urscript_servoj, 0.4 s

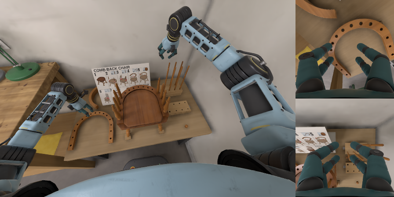R joints 85 29 -68 66 64 -84 122, 678 -199 381, 43 1 -90, 3 -100 0, 24, tips 19 -20 131, 19 20 131, -19 20 131, -19 -20 131. L joints 31 44 -30 82 51 -93 72, 498 359 127, -1 0 -100, -55 -84 0, 54, tips 19 34 131, 19 -35 131, -19 -35 131, -19 35 131. Torso joints 627. Base. Head -8 54. Camera 126 -9 716, 58 -8 -81, -14 -99 0
servoj([1.4839, 0.5102, -1.1874, 1.1582, 1.1197, -1.4650, 2.1216]) # right
rq_move(200) # right
set_thumb([0.019, -0.020, 0.131]) # right
set_index([0.019, 0.020, 0.131]) # right
set_middle([-0.019, 0.020, 0.131]) # right
set_ring([-0.019, -0.020, 0.131]) # right
servoj([0.5410, 0.7699, -0.5310, 1.4301, 0.8880, -1.6307, 1.2572]) # left
rq_move(133) # left
set_thumb([0.019, 0.034, 0.131]) # left
set_index([0.019, -0.035, 0.131]) # left
set_middle([-0.019, -0.035, 0.131]) # left
set_ring([-0.019, 0.035, 0.131]) # left
set_torso([0.627])
set_base([0.000, 0.000, 0.0000])
set_head([-0.1394, 0.9479])

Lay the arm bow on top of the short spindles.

set_middle([-0.019, 0.021, 0.131]) # right
servoj([0.5978, 0.7564, -0.5933, 1.2905, 0.9036, -1.5435, 0.8613]) # left
rq_move(160) # left
set_thumb([0.019, 0.033, 0.131]) # left
set_index([0.019, -0.033, 0.132]) # left
set_middle([-0.019, -0.033, 0.132]) # left
set_ring([-0.019, 0.033, 0.132]) # left
set_base([0.000, 0.000, 0.0001])
